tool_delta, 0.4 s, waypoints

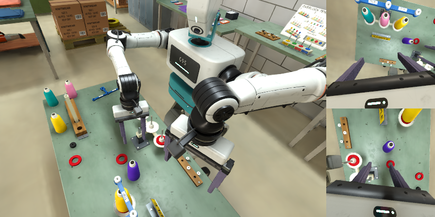R -84 619 442, 6 98 -17, -95 0 -32, 68. L 98 451 221, 0 100 0, -79 0 61, 128. Base. Camera 1499, 4 70 71, 100 -6 0

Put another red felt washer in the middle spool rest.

R480564592497500516500 L500500500
